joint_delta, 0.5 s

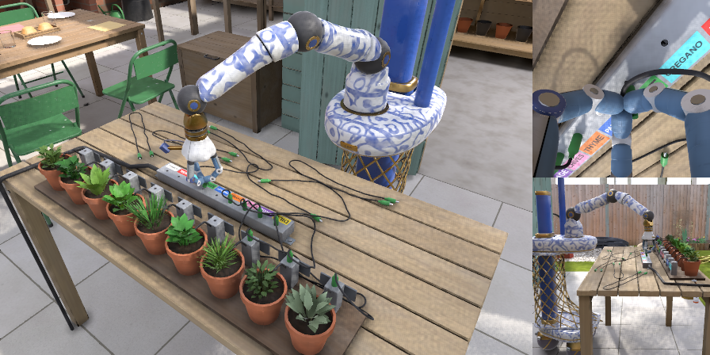R joints 8 62 -27 64 28 60 135, 615 -221 66, 0 1 -100, -99 -14 0, 0, tips 0 -6 134, 8 6 134, -7 5 133. Torso joints 560. Base. Camera 1229 480 736, -64 -49 -58, -60 80 -1

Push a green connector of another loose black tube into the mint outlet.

R500478498517496504494499t500506495i491494494m506496496 B500500500
